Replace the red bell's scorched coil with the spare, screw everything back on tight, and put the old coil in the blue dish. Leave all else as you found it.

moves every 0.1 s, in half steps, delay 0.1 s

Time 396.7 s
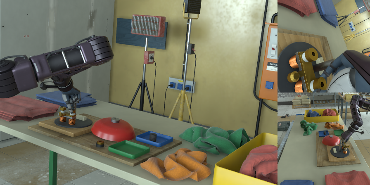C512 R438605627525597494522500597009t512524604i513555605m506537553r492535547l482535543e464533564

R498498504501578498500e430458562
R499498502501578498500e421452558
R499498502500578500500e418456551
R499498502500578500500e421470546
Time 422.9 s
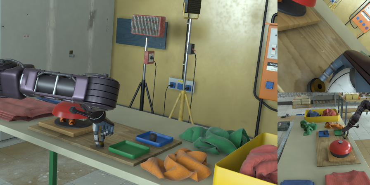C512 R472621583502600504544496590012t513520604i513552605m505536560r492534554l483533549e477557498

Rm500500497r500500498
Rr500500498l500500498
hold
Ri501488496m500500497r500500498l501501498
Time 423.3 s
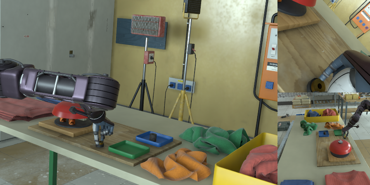C512 R472621583502600504544496590011t513520604i514552605m505536557r492534551l482533546e477557498

R497498501
R497492501r500500498l500500498
R498484504m500501498r500500498l500500498
R491476513500496500500
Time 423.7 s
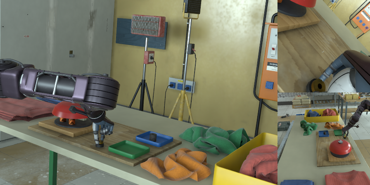C512 R472620583502600504544496590012t513520604i513552605m505537554r492534549l482533544e477557498

R481468526500494500500
R470458547500492500500r499501499l500501500
R459448567500490500500
R450444580500488500500e514458585
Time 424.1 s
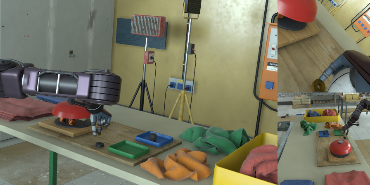C512 R468613590501600504540496592012t513520604i513552605m505538553r492534548l482534543e478554503

R447442585500486500500
R446442587500484500500
R446446584500486500500
R445446586501486498500
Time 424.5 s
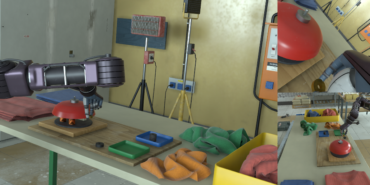C512 R456600610501600503529497596012t513520604i513552605m505538553r491535548l482534543e479544527

R445448586501486498500e478458591
R443450590500486500500e472458590
R444456588502486501500e468466585
R451466578502486501500
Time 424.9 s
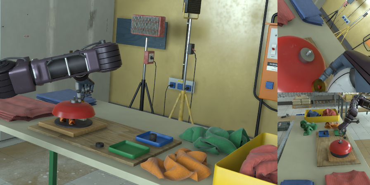C512 R446591626501600503521497598012t513520604i513552605m505538553r491535548l482534543e475537541

R457478568500488500500
R468496546500490500500
R480510528503492499500
R492510511503494499500
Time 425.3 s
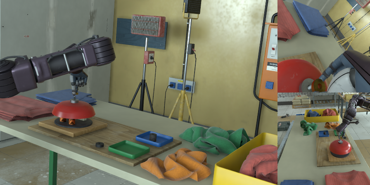C512 R438588639501600503512497599012t513520604i513552605m505538553r491535548l482534543e469535556

hold
hold
hold
R498502499
R496504498
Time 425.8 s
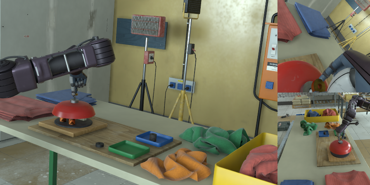C512 R438589640501600504510496599012t513520604i513552605m505538553r491535548l482534543e469535557

R496508498
R496510498
R498510499
R498510499
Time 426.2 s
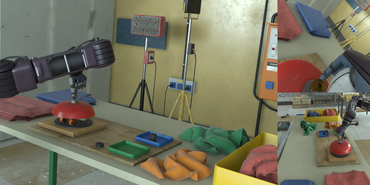C512 R438591639501600504510496599012t513520604i513552605m505538553r491535548l482534543e469536557

R498510499
R498510499
R498510499
hold
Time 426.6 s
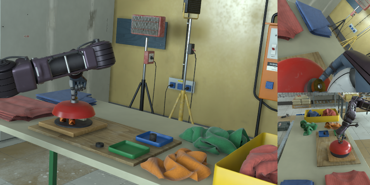C512 R438593639501600504511496599012t513520604i513552605m505538553r491535548l482534543e470538557

hold
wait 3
Rt503513497m500500499r500501499l500501499
hold
hold
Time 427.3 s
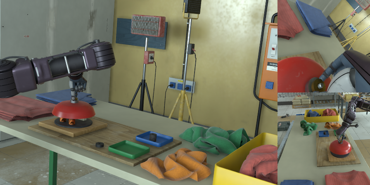C512 R438594639501600504511496599012t513520604i513552605m505538553r491535547l482535543e470538557

Rt501508499i501492498
Rt499502500i500498500
R497498501t499498500i500501500
Rt499496500i500503500
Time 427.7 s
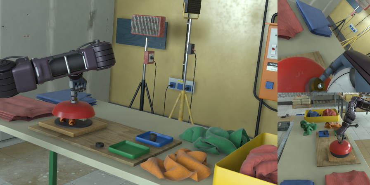C512 R438594639501600504510496599013t514520605i513553606m505538552r491535547l482535542e470538557

Rt499493499i500508499m500500502r500499501l500499501
Rt500488499i500515499m500499504l500498502
Rt500493500i500512500m500499507r500499505l501498505
Rt500497500i500507500m500499506l500499503
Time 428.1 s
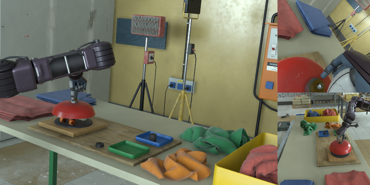C512 R438594639501600504510496599029t513510604i513566605m505537556r491534549l482533545e470538557

Rm500500505l500500502
Rm500500503r500500502l500500501
Rm500500502r500500502
Rl501500501
R496492498r500500502l501500501
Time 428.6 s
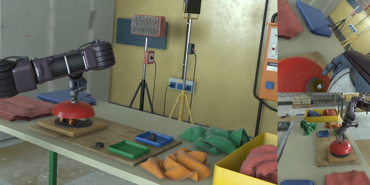C512 R438594639501600504511496599029t513510604i513568605m505536562r492534553l482533547e470538557

R496478498l500500501
R500468496500498500500r500500502l500500501
R505472487500494500500l500500501
R515482472498488499500l500500501
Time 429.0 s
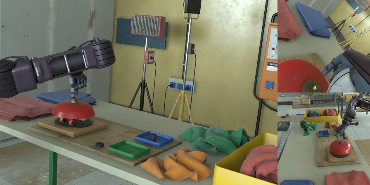C512 R438589639501600504510496599029t513510604i513568605m505536562r492534555l482533548e470537556

R528500449498482499500
R540518431497480501500l501500501
R547534416497478501500m500500501
R550544411498478499500e530532402
